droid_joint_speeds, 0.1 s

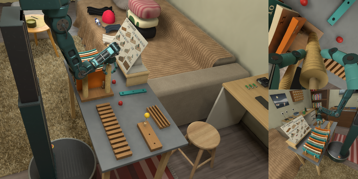R joints -19 10 106 42 -103 113, 394 210 986, 0 -1 -100, 17 -98 1, 34, tips 0 -26 152, 23 13 152, -21 12 151. Torso joints 832. Base. Camera 27 -1074 2014, 31 68 -66, 94 -32 11

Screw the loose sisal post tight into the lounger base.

[-0.02, 0.17, -0.21, 0.09, -0.52, -0.68, 0.88, 0.000, 0.027, -0.022, -0.033, -0.018, -0.034, 0.032, -0.017, -0.034, 0.000, 0.000, 0.000, 0.00]
